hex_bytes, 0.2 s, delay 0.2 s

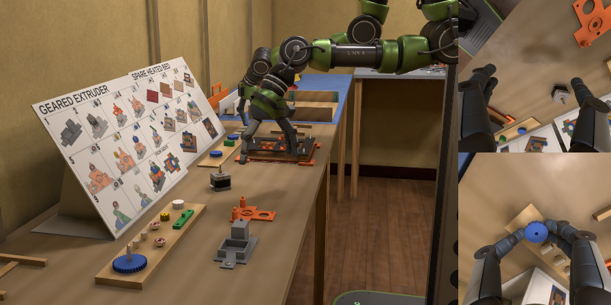R 63 420 1818, 0 100 0, 63 0 -78, 30, tips 0 -22 145, 12 24 147, -12 25 147. L 84 347 1173, 0 100 0, -87 0 -50, 122, tips 0 70 146, 12 -69 147, -12 -69 147. Base. Camera 444, -1 28 96, 100 2 0

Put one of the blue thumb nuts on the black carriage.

7FD808757800800800E23800800800800800800800800800800800800800800800096800800800800800800800800800800800800
